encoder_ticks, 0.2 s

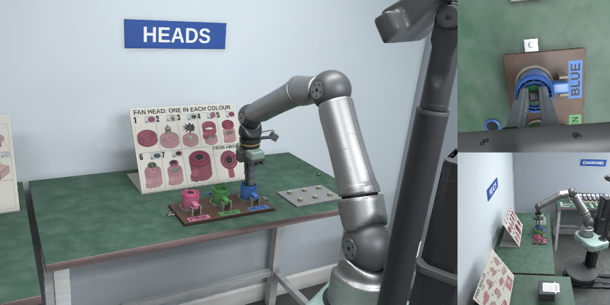R joints 30 28 9 92 -10 61 98, 528 -232 79, -4 -7 -100, -90 43 0, 13. Torso joints 381. Base. Camera -229 933 644, 56 -76 -32, -79 -61 6
2389,2368,2147,3097,1935,2739,3169,13,381,0,0,2048

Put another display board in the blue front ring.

2389,2368,2148,3097,1935,2739,3166,9,381,0,0,2048
